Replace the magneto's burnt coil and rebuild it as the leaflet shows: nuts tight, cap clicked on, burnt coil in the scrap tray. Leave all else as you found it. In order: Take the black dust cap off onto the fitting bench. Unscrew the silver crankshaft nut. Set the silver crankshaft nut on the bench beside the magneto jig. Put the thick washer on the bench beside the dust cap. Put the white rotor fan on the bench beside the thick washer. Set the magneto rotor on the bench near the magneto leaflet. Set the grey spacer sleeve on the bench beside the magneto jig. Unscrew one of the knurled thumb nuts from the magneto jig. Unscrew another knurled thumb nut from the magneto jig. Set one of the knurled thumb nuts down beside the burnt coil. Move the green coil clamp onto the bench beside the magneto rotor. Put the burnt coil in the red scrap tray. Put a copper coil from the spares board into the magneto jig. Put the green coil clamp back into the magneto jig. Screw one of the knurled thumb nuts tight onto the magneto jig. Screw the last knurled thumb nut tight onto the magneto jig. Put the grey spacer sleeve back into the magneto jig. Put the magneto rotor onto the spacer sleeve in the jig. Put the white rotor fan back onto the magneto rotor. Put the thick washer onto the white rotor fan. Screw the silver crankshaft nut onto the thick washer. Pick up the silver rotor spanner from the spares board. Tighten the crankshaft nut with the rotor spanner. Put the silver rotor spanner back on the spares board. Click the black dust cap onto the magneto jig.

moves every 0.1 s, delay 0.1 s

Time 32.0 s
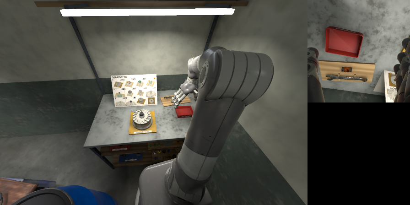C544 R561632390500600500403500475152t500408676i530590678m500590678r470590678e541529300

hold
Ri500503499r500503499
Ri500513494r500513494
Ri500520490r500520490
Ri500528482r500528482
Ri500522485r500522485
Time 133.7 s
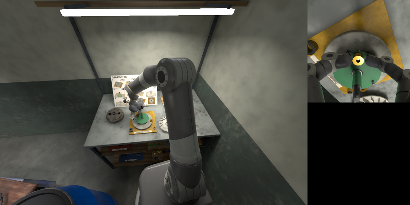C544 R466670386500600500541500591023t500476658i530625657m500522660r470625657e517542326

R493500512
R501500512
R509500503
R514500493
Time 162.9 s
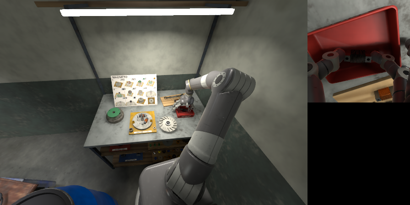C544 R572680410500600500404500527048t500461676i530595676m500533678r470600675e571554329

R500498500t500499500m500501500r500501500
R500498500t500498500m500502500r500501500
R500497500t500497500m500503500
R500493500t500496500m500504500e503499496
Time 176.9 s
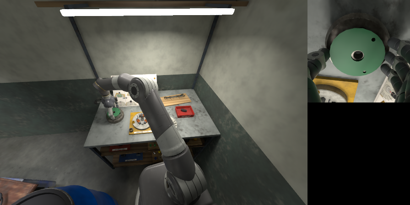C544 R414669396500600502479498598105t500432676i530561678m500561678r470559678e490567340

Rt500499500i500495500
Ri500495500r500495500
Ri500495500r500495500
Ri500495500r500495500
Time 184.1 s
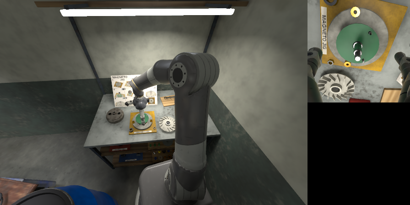C544 R477658381500600500478499597152t500411676i530615665m500588678r470615665e527534315

Ri500505495r500507494
Ri500505496
Rt500504500i500505495m500496500
Rt500513500m500488500
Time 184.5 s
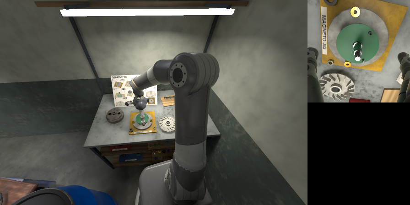C544 R477658381500600500478499597152t500407676i530621661m500590678r470624657e527534315

R500498500m500488500
R500496500t500511500m500489500
R499494500t500508500m500489500
R498493499t500507500m500489500
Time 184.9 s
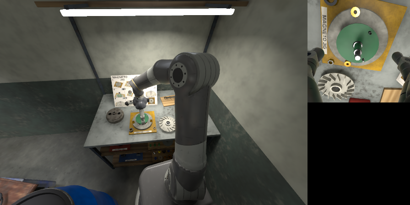C544 R477657381500600500478499597132t500421676i530619662m500576678r470625657e527534314

R497492499499499500500t500506500m500489500
R494494498499498499500t500506499m500489499
R490498496500497499500t500507500m500489500
R487503495500495500500t500508500m500488500e499502505
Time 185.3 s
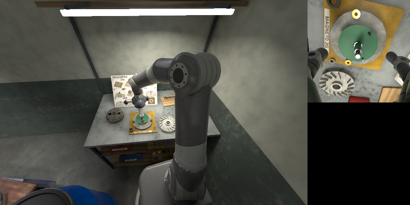C544 R476654380500600500476500597113t500427676i530619662m500564678r470625657e526533313

R487508495500495500500t500508500m500488500e499504508
R487511496500495500500t500509500m500488499
R486511494500495500500t500509499m500488493
R486511494500495500500t500509500m500488488
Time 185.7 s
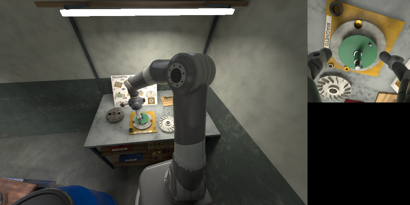C544 R469658378500600500468500595088t500437676i530619662m500549677r470625657e524536317

R487511495500495501500t500509500m500487484
R488510496500496501500t500509500m500489488
R490508496500496500500t500510498m500490493
R491507497500497500500t500511492m500492498
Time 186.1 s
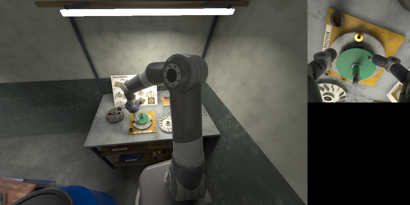C544 R463662376500600500461500592062t500446676i530619662m500532661r470625657e522538320

R492506497500497500500t500512487
R494505498t500512484
R496504498501499501500t500512488
R498502499500499501500t500509493
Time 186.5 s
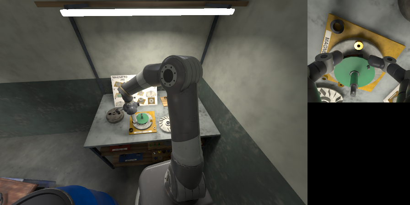C544 R460665375500600500458500591041t500462662i530619662m500526660r470625657e521539322

R499501499500499500500t500507498
R499501500t500506500
Rt500495504i500505496m500496499r500499501
Rt500502501i500503497m500499500r500501500
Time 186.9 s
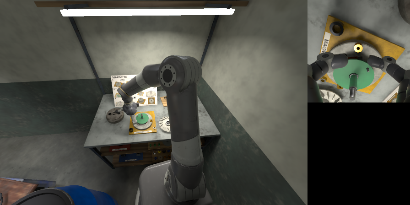C544 R460666374500600500457500590032t500470658i530619662m500526660r470625657e520539322

Rt500502500i500503497m500501500
R500501500i500505496m500502500
R500506500i500503497r500499501
R500512500
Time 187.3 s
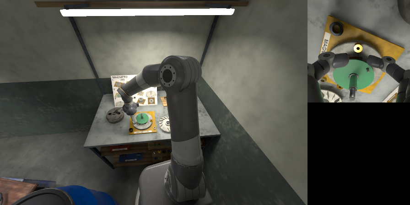C544 R459666375500600500457500590031t500471659i530620661m500526660r470624657e520539323

R499520500i500505496
R500524500i500503497
R500520500i500506495
R500513500i500505496
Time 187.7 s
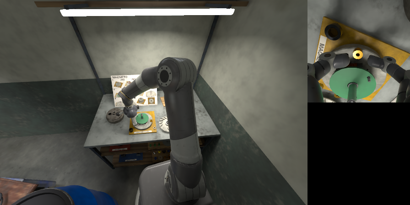C544 R459675374500600500457500590030t500472658i530620661m500526660r470624657e518543327

R500506500
R500502500
hold
hold
Rt500505499m500495500
